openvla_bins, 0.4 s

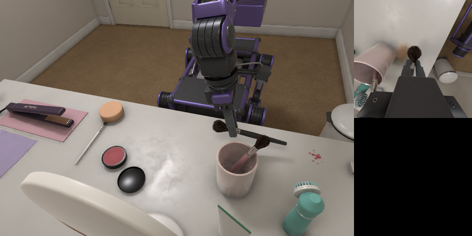R 141 28 567, 31 72 62, 27 -70 67, 14. Camera 512, -11 -68 -72

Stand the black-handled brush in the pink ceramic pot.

107 102 85 128 74 138 1
